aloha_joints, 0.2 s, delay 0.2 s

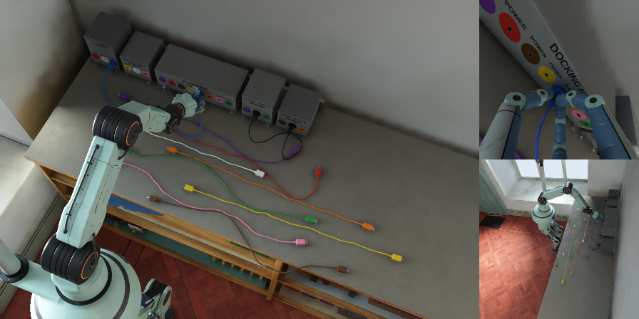R joints 2 50 93 6 -28 58, 723 -36 878, 83 -8 -55, 18 -90 40, 10, tips 0 -17 145, 2 1 137, -15 12 146. Torso joints 286. Base. Camera -202 -557 2512, 41 15 -90, 36 -93 0
[0.031, 0.879, 1.630, 0.109, -0.481, 1.014, 0.07, 0.000, -0.017, 0.145, 0.002, 0.001, 0.137, -0.015, 0.012, 0.146, 0.286, 0.000, 0.000, 0.000]

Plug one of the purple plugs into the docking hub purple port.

[0.048, 0.755, 1.774, -0.029, -0.499, 1.085, 0.16, 0.000, -0.022, 0.146, 0.013, 0.008, 0.143, -0.020, 0.013, 0.146, 0.286, 0.000, 0.000, 0.000]
